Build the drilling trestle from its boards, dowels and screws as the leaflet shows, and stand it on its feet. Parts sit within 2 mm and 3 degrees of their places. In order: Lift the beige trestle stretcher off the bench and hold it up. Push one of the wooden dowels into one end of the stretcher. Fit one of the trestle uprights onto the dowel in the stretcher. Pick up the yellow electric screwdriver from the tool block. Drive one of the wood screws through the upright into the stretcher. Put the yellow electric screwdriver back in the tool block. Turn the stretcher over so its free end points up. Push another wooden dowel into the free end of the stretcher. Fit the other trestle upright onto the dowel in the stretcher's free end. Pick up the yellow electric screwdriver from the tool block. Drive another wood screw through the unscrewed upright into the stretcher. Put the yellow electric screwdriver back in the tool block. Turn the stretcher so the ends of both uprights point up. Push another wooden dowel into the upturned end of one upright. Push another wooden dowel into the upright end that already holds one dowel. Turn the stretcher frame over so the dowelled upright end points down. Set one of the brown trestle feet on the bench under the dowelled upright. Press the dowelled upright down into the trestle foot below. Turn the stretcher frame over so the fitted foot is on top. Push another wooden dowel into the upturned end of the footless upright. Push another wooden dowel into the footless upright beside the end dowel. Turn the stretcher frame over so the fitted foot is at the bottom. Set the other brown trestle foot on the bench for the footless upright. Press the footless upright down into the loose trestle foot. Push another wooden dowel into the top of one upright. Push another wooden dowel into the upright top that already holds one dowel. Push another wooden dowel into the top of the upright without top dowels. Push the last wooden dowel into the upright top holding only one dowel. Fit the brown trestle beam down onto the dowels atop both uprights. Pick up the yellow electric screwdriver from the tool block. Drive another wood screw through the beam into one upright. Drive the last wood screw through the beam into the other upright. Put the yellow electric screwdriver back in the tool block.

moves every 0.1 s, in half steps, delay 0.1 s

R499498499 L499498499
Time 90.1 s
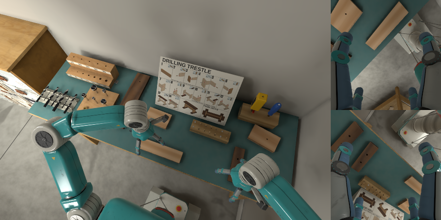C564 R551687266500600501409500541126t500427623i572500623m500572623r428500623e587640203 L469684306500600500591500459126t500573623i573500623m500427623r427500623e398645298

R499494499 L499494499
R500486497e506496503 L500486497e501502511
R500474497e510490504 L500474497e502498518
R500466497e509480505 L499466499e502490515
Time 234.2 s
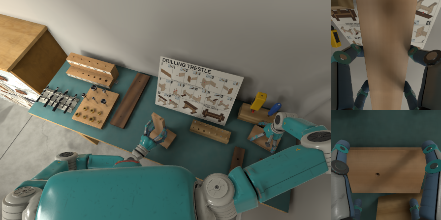C564 R613748325500600500482500598126t500423621i576500621m500575622r424500621e600640280 L478722331559500581442571541079t500548623i545500622m500455622r452500623e375714286

R500510500 Li440492461m507560462r553495474
R500510500 Li440492461m507560462r553495474
R501508501 Li440492461m507560462r553495474
R503508500 Li440492461m507560462r553495474
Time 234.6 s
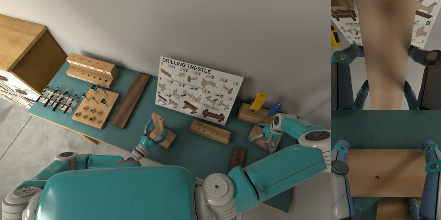C564 R613751325500600500482500598126t500423621i576500621m500576622r424500621e600641281 L478722331559500581442571542079t500548623i545500622m500455622r452500623e375714286

R500508500501502499500 Li440492461m507560462r553495474
R500510500m500504498 Li440492461m507560462r553495474
R500508500 Li440492461m507560462r553495474
Li440492461m507560462r553495474
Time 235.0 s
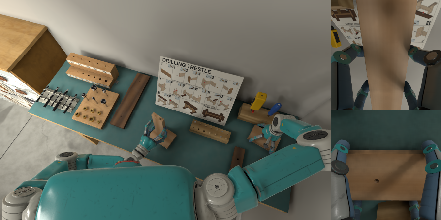C564 R613753325500600501483499599126t500423621i576500621m500575622r424500621e600643282 L478722331559500581442570542079t500548623i545500622m500455622r452500623e375714286

Li440492461m507560462r553495474
Rm500504497 Li440492461m507560462r553495474
Li440492461m507560462r553495474
Rt500507502i496500502m500496501r506500502 Li440492461m507560462r553495474
Rm500498502 Li440492461m507560462r553495474
Rm500493502 Li440492461m507560462r553495474
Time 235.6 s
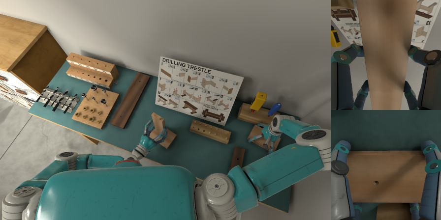C564 R613754325501600500483500599126t500426622i575500622m500574621r426500622e600643282 L478722331559500581443571541079t500548623i545500622m500455622r452500623e375714286

Rt500498499i502500499m500492501r502500500 Li440492461m507560462r553495474
Rt500499500i494500502m500498501r505500502 Li440492461m507560462r553495474
Rt500522506i461500506m500469506r538500505 Li440492461m507560462r553495474
Rt500546503i430500495m500439497r567500494 Li440492461m507560462r553495474
Rt500558497i417500480m500421483r581500479 Li440492461m507560462r553495474
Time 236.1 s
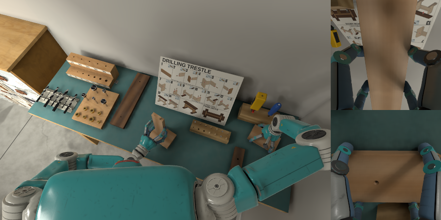C564 R613753325501600500483500599123t500431624i569500624m500567624r433500624e600643282 L478722331559500581443571542079t500548623i545500622m500455622r452500623e375714286

Rt500557496i419499480r579499479 Li440492461m507560462r553495474
Ri419499480r578499479 Li440492461m507560462r553495474
Ri420499479r578499478 Li440492461m507560462r553495474
R501492499i420499480r578499479 Li440492461m507560462r553495474
R501484499i420499480r578499479 Li440492461m507560462r553495474
R500472500i420498479r578498478 Li440492461m507560462r553495474
R493460499500496500500i420498479r578498478 Li440492461m507560462r553495474
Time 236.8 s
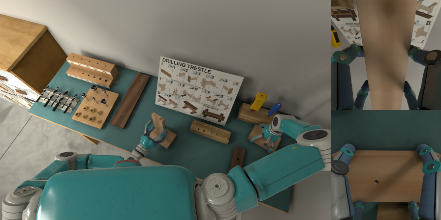C564 R614752325501600500483500599123t500431624i568500624m500567624r433500624e600641281 L478722332559500581442571541079t500548623i545500622m500455622r452500623e375714286

R476454500500484500500i420498479r578498478 Li440492461m507560462r553495474
R459454498499474501500i420498479r578498478 Li440492461m507560462r553495474
R448456498499466501500i420498479r578498478 Li440492461m507560462r553495474
R442460499500464500500i420497479r578497478 Li440492461m507560462r553495474
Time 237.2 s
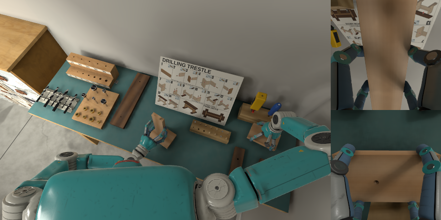C564 R607742325500600500470500595123t500431624i568500624m500567624r433500624e601635276 L478722332559500581443571541079t500547623i545500622m500455622r452500623e375714286

R441460500500462500500i420497479r578497478 Li440492461m507560462r553495474
R441460500500462500500i420497479r578497478 Li440492461m507560462r553495474
R440462497500462500500i420497479r578497478 Li440492461m507560462r553495474
R440462497499462501500i420497479r578497478 Li440492461m507560462r553495474
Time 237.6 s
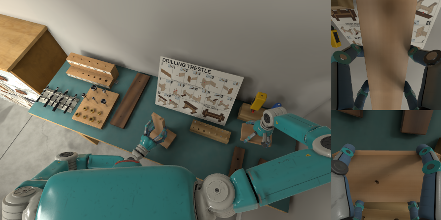C564 R594734325501600500443500582123t500431624i568500624m500567624r433500624e601631273 L478722332559500581443571541079t500548623i545500622m500455622r452500623e375714286

R440462497500462503500i420497479r578497478 Li440492461m507560462r553495474
R439460499501462501500i420496479r578496478 Li440492461m507560462r553495474
R441460500500462500500i420496480m501424483r578496479 Li440492461m507560462r553495474
R441462500500462500500i420496480m501424483r578496479 Li440492461m507560462r553495474
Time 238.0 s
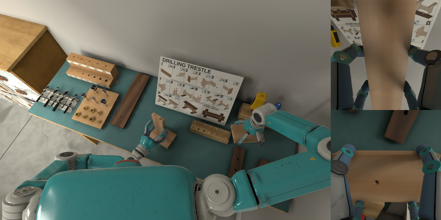C564 R581726325500600500422500562123t500431624i568500624m500567624r433500624e601628271 L478722331559500581443571541079t500548623i545500622m500455622r452500623e375714286

R439462499500462500500i420496479m501424483r578496479 Li440492461m507560462r553495474
R440462497499462501500i420496479m501424483r578496479e493484510 Li440492461m507560462r553495474
R440460497499462501500i420496479m501424483r578496479 Li440492461m507560462r553495474
R439460499500462500500i420496479m501425483r578496479 Li440492461m507560462r553495474
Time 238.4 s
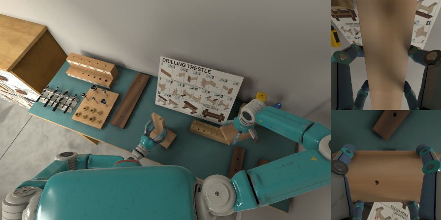C564 R568719325500600500407500537123t500431624i568500624m500567624r433500624e600626273 L478722331559500581443571541079t500548623i545500622m500455622r452500623e375714286

R440462497501462501500i420496479m501425483r578496479 Li440492461m507560462r553495474
R441462500501462501500i420496479m501425484r578496479 Li440492461m507560462r553495474
R441462500500462500500i420495479m501425484r578495479 Li440492461m507560462r553495474
R441462500500462500500t500556496i420495479m501425484r578495479 Li440492461m507560462r553495474
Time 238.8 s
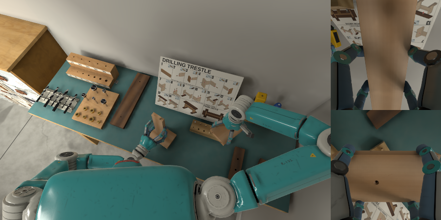C564 R556712325500600501401500512123t500431624i568500624m500567624r433500624e598624276 L478722331559500581443571541079t500548623i545500622m500455622r452500623e375714286

R440460497499462501500i420495479m501425484r578495479 Li440492461m507560462r553495474
R440460497499462501500i420495479m501425484r578495479 Li440492461m507560462r553495474
R440462497501462501500i419495479m501426484r578495479 Li440492461m507560462r553495474
R439462499501462501500i419495479m501426484r578495479e473478535 Li440492461m507560462r553495474
